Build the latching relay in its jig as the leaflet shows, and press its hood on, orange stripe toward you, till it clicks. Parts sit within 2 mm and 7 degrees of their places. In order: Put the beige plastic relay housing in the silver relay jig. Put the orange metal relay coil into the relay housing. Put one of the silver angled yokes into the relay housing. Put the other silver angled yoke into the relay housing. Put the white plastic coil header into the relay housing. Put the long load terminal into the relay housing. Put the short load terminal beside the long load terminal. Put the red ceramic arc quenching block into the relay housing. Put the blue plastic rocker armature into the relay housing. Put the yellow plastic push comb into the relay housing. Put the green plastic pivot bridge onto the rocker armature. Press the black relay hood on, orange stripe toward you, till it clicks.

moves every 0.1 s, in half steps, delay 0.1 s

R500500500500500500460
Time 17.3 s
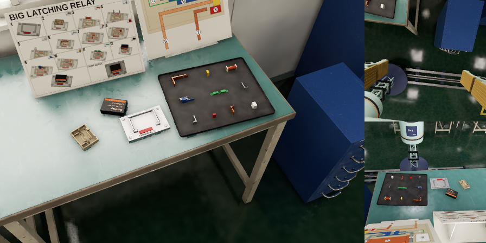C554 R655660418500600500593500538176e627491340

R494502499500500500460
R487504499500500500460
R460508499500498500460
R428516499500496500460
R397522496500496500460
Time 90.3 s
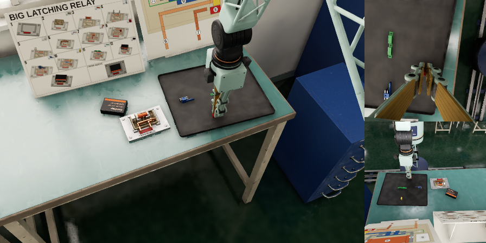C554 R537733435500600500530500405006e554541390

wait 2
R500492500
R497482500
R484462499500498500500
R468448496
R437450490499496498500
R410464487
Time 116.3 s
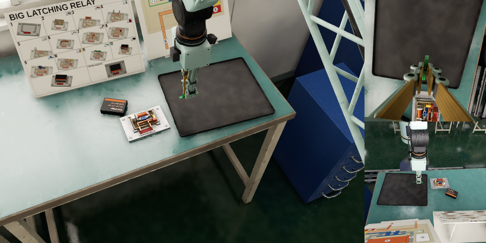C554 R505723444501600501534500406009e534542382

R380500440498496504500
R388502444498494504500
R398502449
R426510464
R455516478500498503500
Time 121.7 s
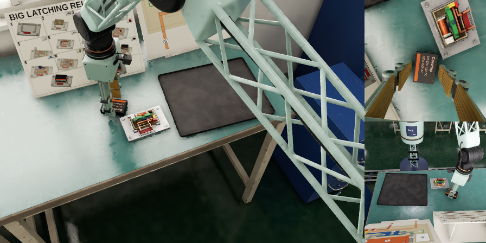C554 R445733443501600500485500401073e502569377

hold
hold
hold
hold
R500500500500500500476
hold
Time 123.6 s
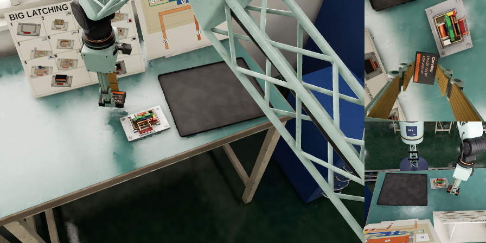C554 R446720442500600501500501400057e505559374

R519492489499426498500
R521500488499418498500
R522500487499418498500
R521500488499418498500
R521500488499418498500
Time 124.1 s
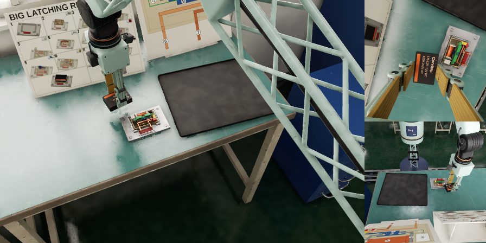C554 R452720439500600500566500425057e508555373

R521498488499418498500
R522498487499418498500
R521498488500418500500
R521500488499418498500
R521502488499418498500
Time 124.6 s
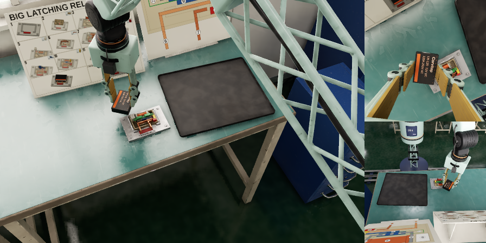C554 R458719436500600500600500499057e510551372

R521500488499418498500
R522498489499418498500
R522498489499418498500
R522500487499418498500
R522500487498418501500
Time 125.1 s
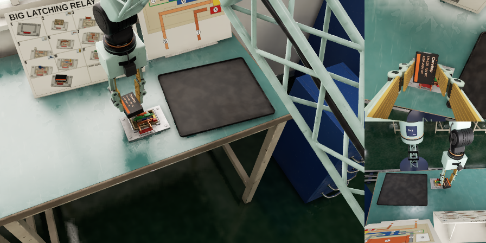C554 R463719433500600500578500562057e513547371

R522500487498418501500
R522500489499418498500
R521500488499418498500
R519500489499416498500
R521500488500418500500
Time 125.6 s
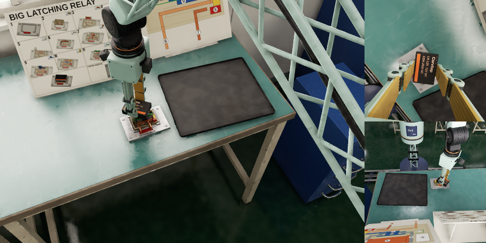C554 R469719430500600500506500600057e515544371

R521502488500424500500
R518502490500434500500
R513508494499452498500
R507514495499472498500
R503514498499488498500
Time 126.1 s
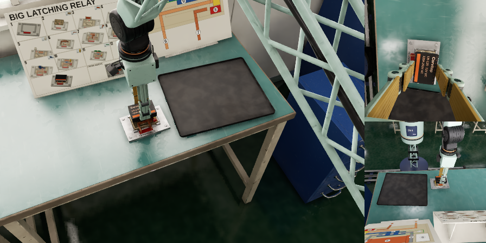C554 R473721428500600500463500593057e517543371

R500510500
hold
R500502500501500502500
hold
hold
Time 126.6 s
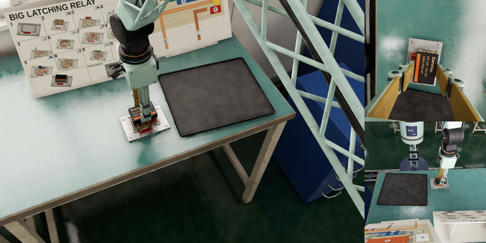C554 R473722428500600500461500592057e517544372

R500502500
R500506500
R500510500500498500500
R500512500
R500512500
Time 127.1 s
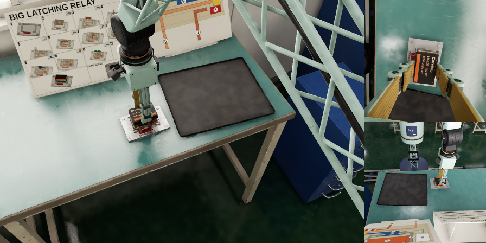C554 R473724428500600500461500592057e516545372

R500512500
R500510500
R500508500
R500508500
R500508500
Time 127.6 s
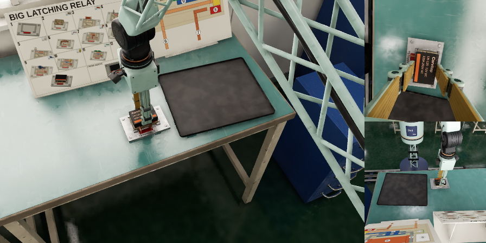C554 R473727428500600500461500592057e515547373

R500508500
R500506500
R500508500
R500512500
R500516500
R500518500
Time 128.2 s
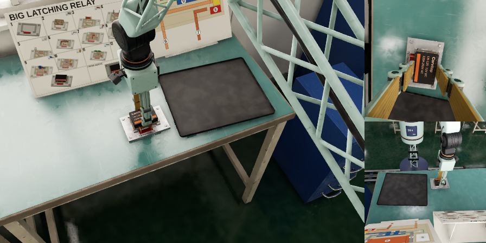C554 R473728428500600500461500592057e515548374

R500520500
R500520500
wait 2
R500516500
R500510500
R500506500
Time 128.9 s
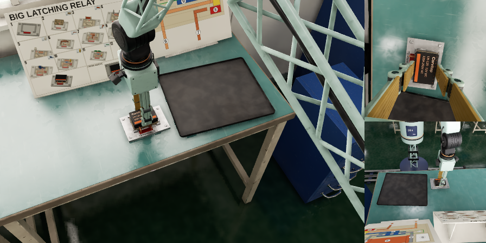C554 R473728428500600500461500592057e515548374

R500502500
hold
hold
R500502500500500500510
R500502500500500500505
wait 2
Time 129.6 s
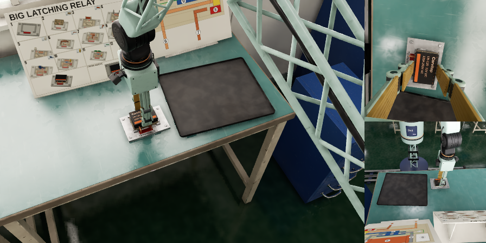C554 R473728428500600500461500592067e515548374

hold
hold
R500494500500500500528
R500488500
R500472500
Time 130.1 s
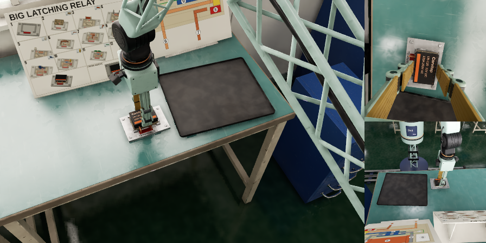C554 R473728428500600500461500592070e515547373

R500452500
R500428500
R500408500
R500404500
R500406500
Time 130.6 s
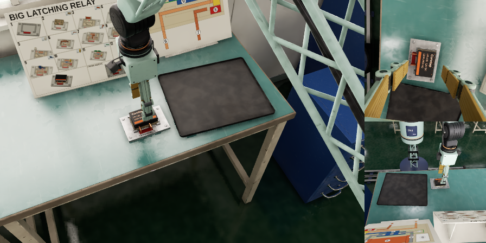C554 R473711428499600501461499592090e521534366

R500426500
R500448500
R500472500
R498488501
R500498500
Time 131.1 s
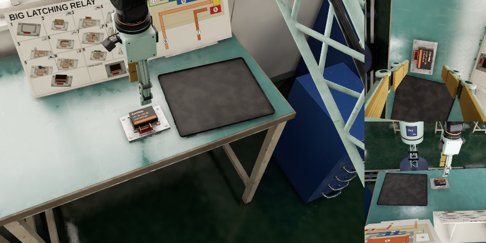C554 R473696428499600500461500592090e524527362

hold
hold
hold
hold
hold
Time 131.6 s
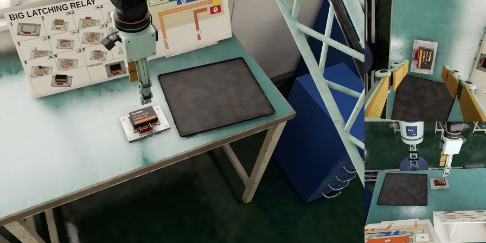C554 R473696428500600500461500592090e524527362

hold
hold
hold
hold
hold
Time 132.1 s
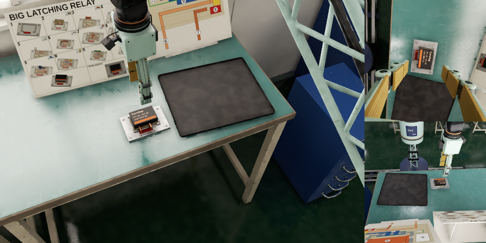C554 R473696428500600500461500592090e524527362

done
